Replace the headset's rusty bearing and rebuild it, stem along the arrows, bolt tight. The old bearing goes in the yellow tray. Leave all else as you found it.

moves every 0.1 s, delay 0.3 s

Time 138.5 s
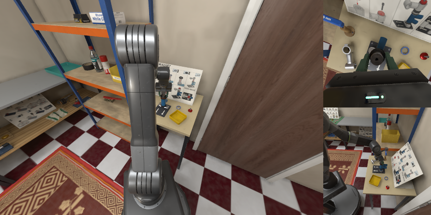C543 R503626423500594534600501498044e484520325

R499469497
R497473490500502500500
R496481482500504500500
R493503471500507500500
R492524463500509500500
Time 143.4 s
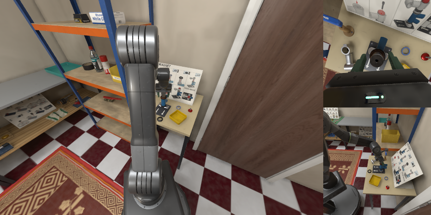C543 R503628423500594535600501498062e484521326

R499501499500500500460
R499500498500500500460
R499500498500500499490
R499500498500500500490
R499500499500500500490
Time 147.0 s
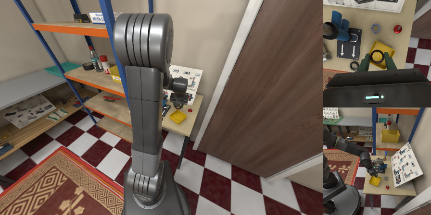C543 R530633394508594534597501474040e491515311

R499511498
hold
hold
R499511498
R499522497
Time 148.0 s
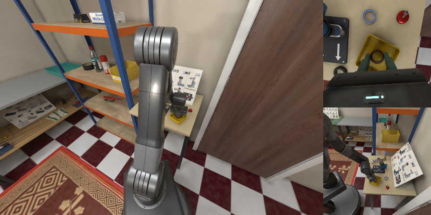C543 R531653392509594533596500473040e495521326

R499501499
hold
hold
hold
hold
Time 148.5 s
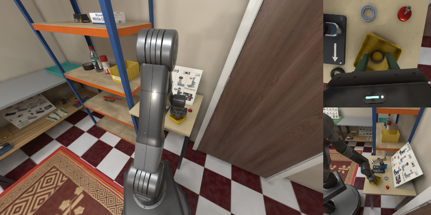C543 R531655392509594533596500472050e496522329

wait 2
R499483499
R500467502
R501465513501499500500
R503474527500499500514
R506488540500499500500
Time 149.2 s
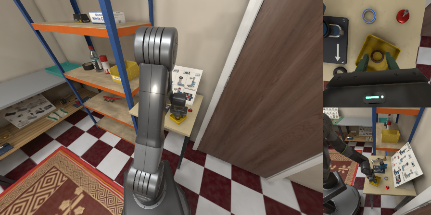C543 R531650392509594533596500472048e495521326

R507501546
R506507547501499500500
R505508542
R504511528501499499500
R502514513
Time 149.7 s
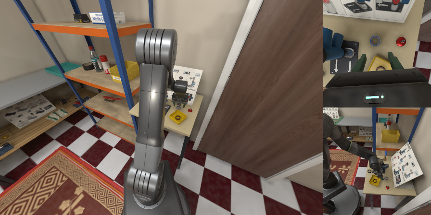C543 R534642412509594534597500474062e495522329

R500509504
hold
hold
R499511498
R499521497
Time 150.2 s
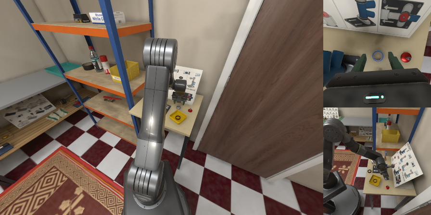C543 R536647423509593534597500475062e498529340

R500521497
R500515498
R499509498
hold
hold
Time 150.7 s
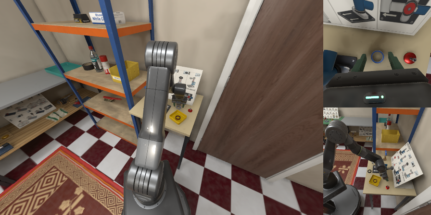C543 R536655422509593535597500475062e499532344

R499500499500500500460
R499501499500500500460
R499501499500500500460
hold
R500500499500500500460
R500500499500500500490
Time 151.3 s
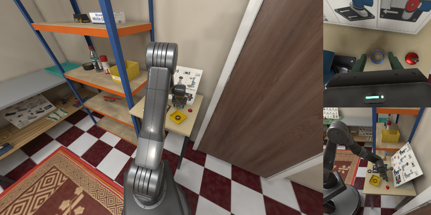C543 R536656422509593534597500475062e499533345

R499500499501500500490
R499500498501500500490
R499500498500500500500
hold
hold
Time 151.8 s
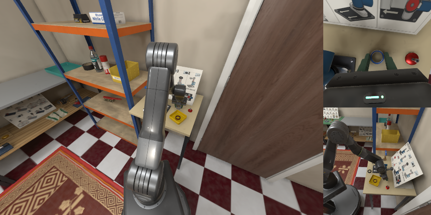C543 R536656422509593535597500475040e499533345

hold
hold
R499483499
R499466499
R499458498
R500458499
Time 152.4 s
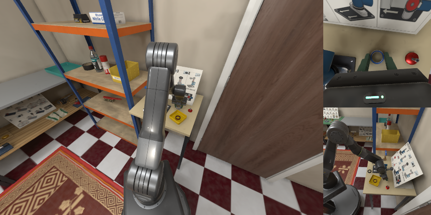C543 R536656422509593535597500475040e499533345

R500457500
R498457499
R494457499500499500500
R489458499500498500500
R479463499500496500500
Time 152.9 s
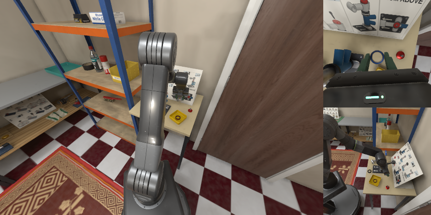C543 R536632422509593535597500475040e496525333

R468469500500494500500
R459478500500492500500
R454485500500491500500
R453491499500490500500
R457494499500491500500
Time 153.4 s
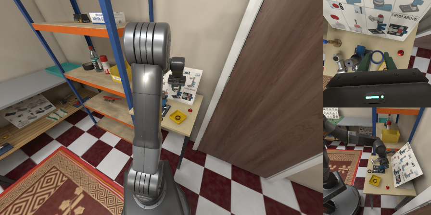C543 R524612423506593535598500482040e491519322

R470503499500494501500
R484510499500497501500
R493508499
R497503499
hold
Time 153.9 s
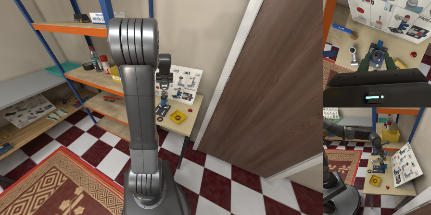C543 R504609423501593535600500497040e485517317

hold
R500505499501500500500
R500509499
R500511499
R499511499
R499512499
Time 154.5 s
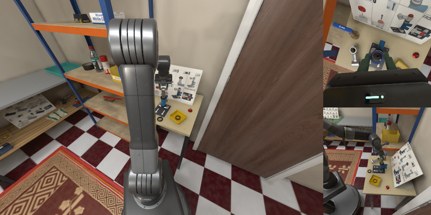C543 R503611423500593536600501498040e484517318

R499514499
R499517498
R499520498
R499521499
R499520499
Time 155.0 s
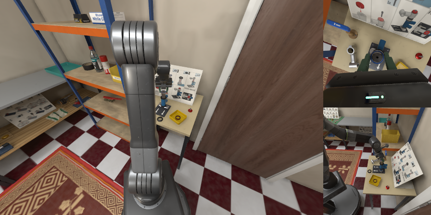C543 R503618423500593536600501498040e484518321

R499513498
R499506498500500500522
hold
hold
hold
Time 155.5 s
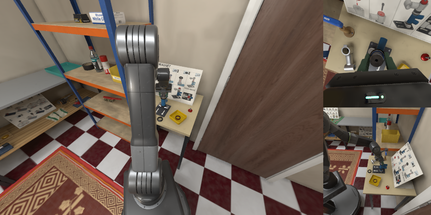C543 R503628423500593536600501498040e484520326

hold
hold
R498492492500502500500
R496488482500504500504
R493501469499507500500
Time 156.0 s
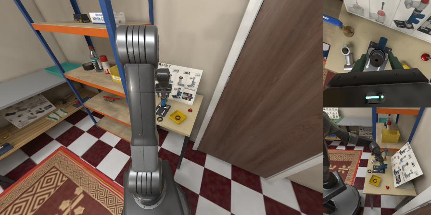C543 R503628423500593536600501498062e484520326

R491519460498509500500
R491527457497510500500
R491529455497511500500
R491528456498511500500
R491527460498510500500
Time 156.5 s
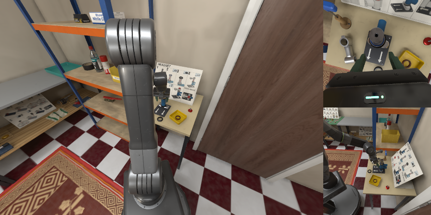C543 R500631409504594534599501486066e483517318

R494524473498506500500
R497520486499503501500
R498512494
hold
hold
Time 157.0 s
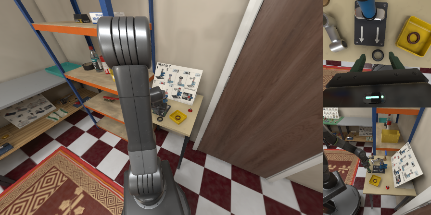C543 R496645390509595529595500470066e480516315

hold
R500512499
R500523499
R499524499500500499500
R499518498
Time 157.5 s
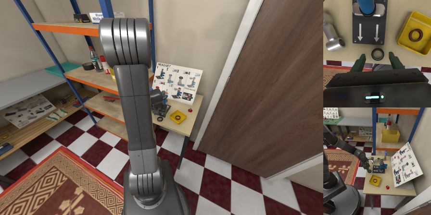C543 R496647389509595529595501469066e480517317

R499510498
hold
hold
R498501498500500500460
R498501498500500500460
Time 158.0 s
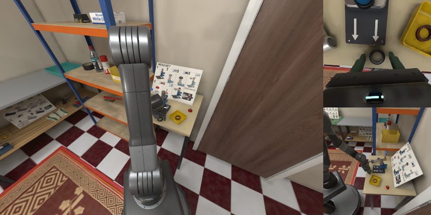C543 R496657389509595529595500469066e479521327

R499501499500500500460
R499501499500500500460
R499501499500500500490
R499501499501500500490
R499501498501500500490
R499501498
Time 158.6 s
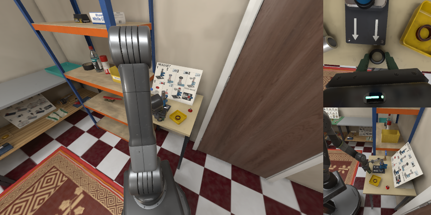C543 R496657389509595528595500469044e479521327

hold
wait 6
R499502498
hold
hold
R499484500
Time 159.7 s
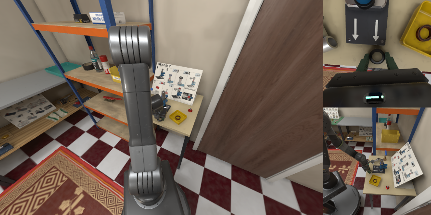C543 R496657389509595529595501469044e479521327

R499465501
R500456505500498500500
R501455510499497499500
R503455517499496499500
R504456522500494500500
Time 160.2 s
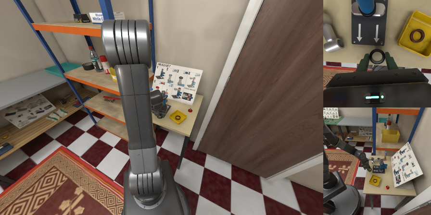C543 R496646390509595529595501470044e480518319

R505458528500493500500
R506461532500492500500
R506464535500491500500
R507467536501491500500
R507474537501491500500
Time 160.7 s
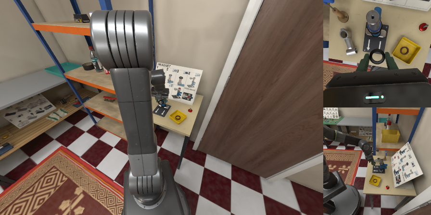C543 R499622403506595529598500480044e482514308

R506484534500492500500
R503500521500495500500
R501511507501498499500
R499510500
hold
